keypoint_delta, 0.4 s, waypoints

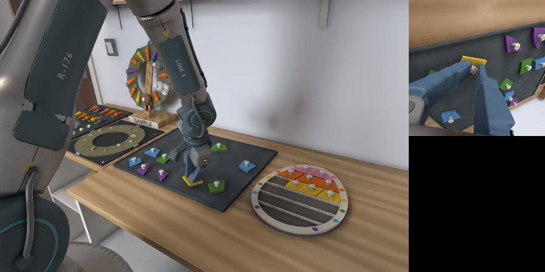R -70 459 699, -16 94 31, -44 -35 83, 13. Base. Camera 496, -3 43 90, 100 7 0

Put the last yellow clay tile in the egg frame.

R572469491496497509494499498 B500500500
